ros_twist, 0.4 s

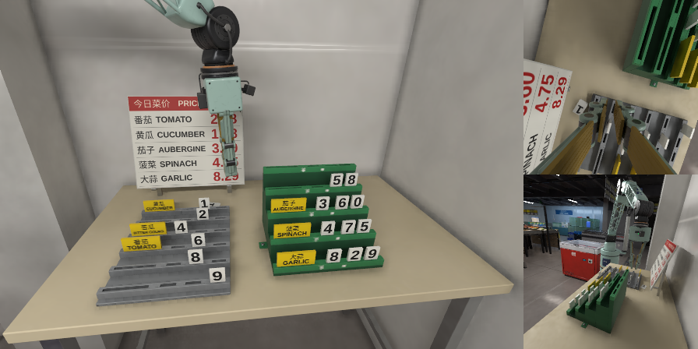R 777 460 174, 6 1 -100, 14 -99 0, 15. Base. Camera 783 -219 456, 11 90 -41, 99 -12 1

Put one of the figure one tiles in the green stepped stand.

twist: {linear: {x: -0.043, y: 0.062, z: -0.054}, angular: {x: 0.00, y: 0.02, z: 0.70}}
gripper: {position: 0.059}
cmd_vel: {linear: {x: 0.000, y: 0.000}, angular: {z: 0.000}}
